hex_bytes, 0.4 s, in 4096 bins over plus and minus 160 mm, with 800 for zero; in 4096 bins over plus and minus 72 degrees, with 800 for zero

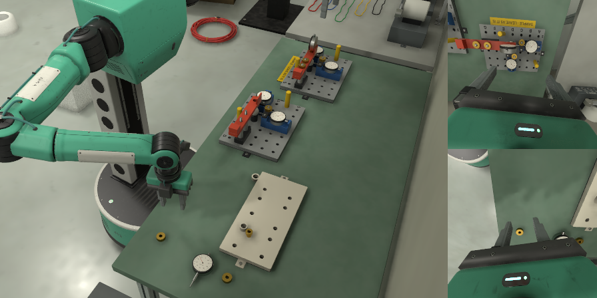R -143 945 736, 0 100 1, 97 0 -23, 46. L 391 755 1498, 0 100 0, 53 0 85, 110. Base. Camera 1028, 0 71 71, 100 0 0

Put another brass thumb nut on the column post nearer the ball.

52270794C7FD7FC7CE9568007FC7FE800800800000800800800
